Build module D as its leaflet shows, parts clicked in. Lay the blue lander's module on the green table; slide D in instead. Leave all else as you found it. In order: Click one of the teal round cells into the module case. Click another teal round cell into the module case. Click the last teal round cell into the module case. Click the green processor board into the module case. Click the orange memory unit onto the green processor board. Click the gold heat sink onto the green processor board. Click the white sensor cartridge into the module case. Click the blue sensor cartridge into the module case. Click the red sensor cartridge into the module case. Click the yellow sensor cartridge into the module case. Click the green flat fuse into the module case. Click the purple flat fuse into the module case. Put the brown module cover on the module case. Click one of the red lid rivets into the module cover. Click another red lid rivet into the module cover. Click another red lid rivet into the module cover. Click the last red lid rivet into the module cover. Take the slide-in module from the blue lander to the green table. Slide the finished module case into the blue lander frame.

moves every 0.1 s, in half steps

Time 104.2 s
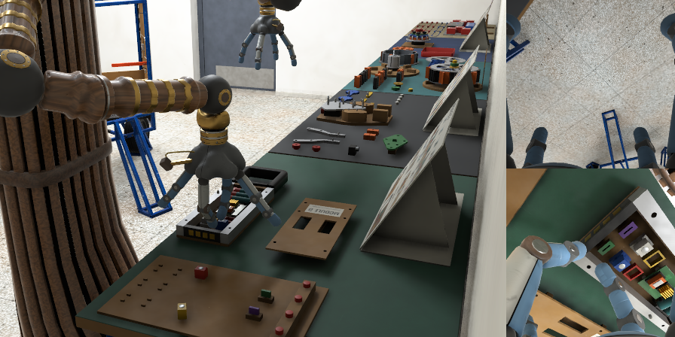C520 R477636550500600501538499592023t500479679i641500662m501521679r359500662e396544486 L512597832500600500465500406195t500610679i610500679m500390679r390500679e523526729

R484500398500496500500i505500496r497500497
R483502400r495500496
R482504401498498499500
R482508404498498499500r498500498
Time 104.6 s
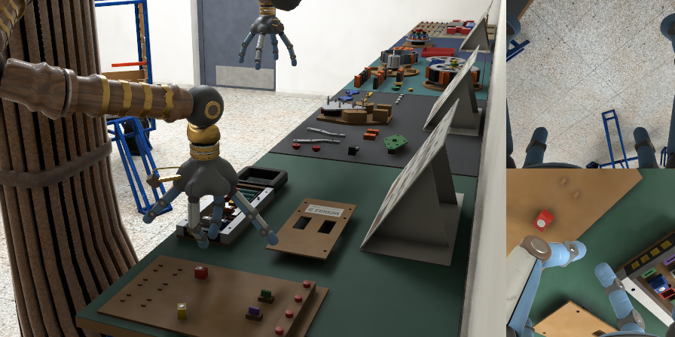C520 R474637530500600501536499593023t500478679i645500658m501521679r355500659e384537481 L512597832500600500465500406195t500610679i610500679m500390679r390500679e523526729

R486512413
R488512435
R491510456
R496506478
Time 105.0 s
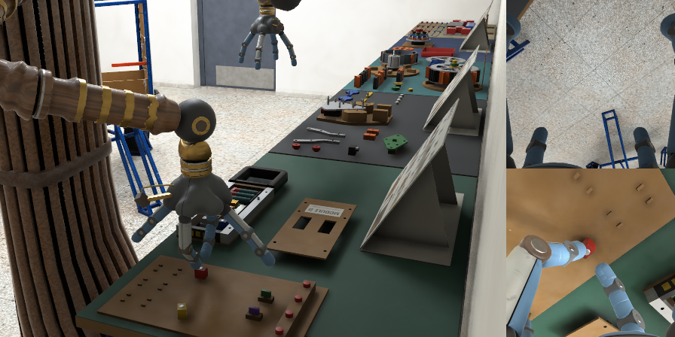C520 R471640512500600501535499594023t500478679i646500658m501521679r354500658e377534480 L512597832500600500465500406195t500610679i610500679m500390679r390500679e523526729

hold
hold
hold
R497506501t500498500m499502500e510498499
